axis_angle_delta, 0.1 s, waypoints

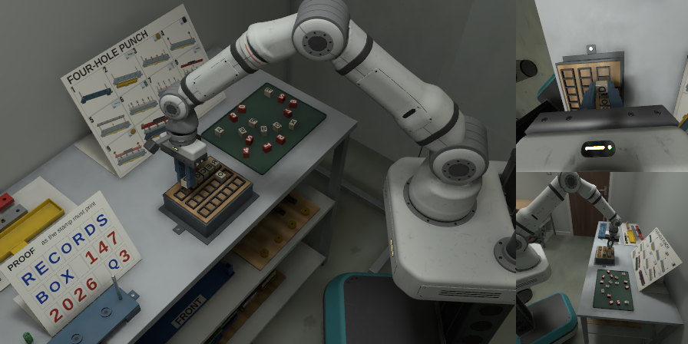R 654 -51 863, 0 17 -99, 80 -59 -10, 21. Base. Camera 440 863 1948, 3 -66 -75, -100 -5 1

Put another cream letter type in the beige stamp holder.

position: 0.1 0.0 -0.7; rotation: -0.26 -0.08 0.96 1.0; gripper: 0.0
base: -0.1 0.0 0.0
